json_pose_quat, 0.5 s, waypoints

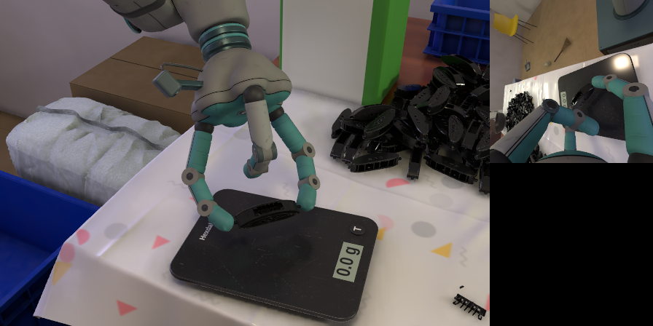R 592 -91 87, -52 -56 -65, 44 48 -76, 77, tips 0 34 124, 50 25 179, -49 25 179. Camera 143 -307 502, 71 39 -59, 47 -88 -2
{"arm": {"position": [0.592, -0.091, 0.087], "rotation": [0.153, -0.331, -0.846, 0.389], "gripper": 0.077, "thumb": [0.000, 0.034, 0.124], "index": [0.050, 0.025, 0.179], "middle": [-0.049, 0.025, 0.179]}}

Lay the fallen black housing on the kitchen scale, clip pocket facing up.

{"arm": {"position": [0.586, -0.095, 0.079], "rotation": [0.157, -0.319, -0.840, 0.411], "gripper": 0.062, "index": [0.043, 0.024, 0.178], "middle": [-0.042, 0.024, 0.178]}}
